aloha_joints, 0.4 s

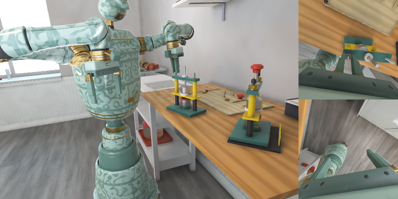R joints 136 81 -119 134 -116 113 -165, 326 -335 1080, 1 0 -100, 0 -100 0, 110. L joints 110 38 -90 127 140 -117 8, 362 143 1093, 5 10 -99, 86 -51 0, 19. Torso joints 351. Base. Camera 811 -784 1241, -54 79 -28, 83 55 -7
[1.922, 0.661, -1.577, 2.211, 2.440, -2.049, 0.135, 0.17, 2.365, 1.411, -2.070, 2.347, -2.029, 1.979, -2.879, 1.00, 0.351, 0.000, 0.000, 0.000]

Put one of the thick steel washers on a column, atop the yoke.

[1.894, 0.662, -1.584, 2.219, 2.401, -2.038, 0.136, 0.00, 2.365, 1.411, -2.071, 2.346, -2.029, 1.978, -2.879, 1.00, 0.351, 0.000, 0.000, 0.000]
